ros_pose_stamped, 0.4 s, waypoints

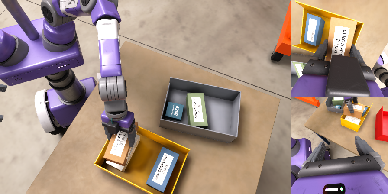R 445 -46 336, 13 75 -65, 99 -13 5, 94. L 626 263 181, 37 -12 -92, -60 -79 -14, 72. Camera 857 296 946, -42 12 -90, 32 95 -3
right_pose: {position: {x: 0.4448, y: -0.0459, z: 0.3356}, orientation: {x: -0.677, y: -0.607, z: -0.329, w: 0.256}}
right_gripper: {position: 0.0940}
left_pose: {position: {x: 0.6256, y: 0.2628, z: 0.1811}, orientation: {x: -0.925, y: 0.324, z: -0.200, w: 0.004}}
left_gripper: {position: 0.0718}

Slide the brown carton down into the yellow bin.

right_pose: {position: {x: 0.4446, y: -0.0461, z: 0.3357}, orientation: {x: -0.676, y: -0.607, z: -0.329, w: 0.256}}
left_pose: {position: {x: 0.6867, y: 0.3121, z: 0.1807}, orientation: {x: -0.899, y: 0.388, z: -0.203, w: -0.008}}
left_gripper: {position: 0.0622}
